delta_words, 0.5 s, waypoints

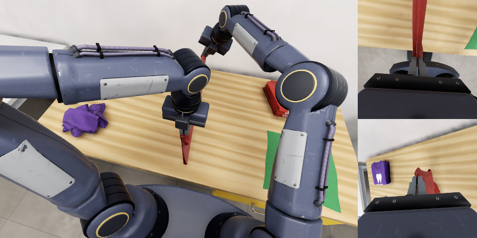R 113 451 638, -22 85 47, 90 36 -23, 3. L 16 451 263, 0 100 0, 97 0 -25, 4. Base. Head 14 56. Camera 1551, 0 83 56, 100 0 0

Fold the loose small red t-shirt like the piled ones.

R left 30 down 33 away 8 tipaway 1 close 3 L left 30 down 32 away 8 tipaway 0 close 1 B500500500
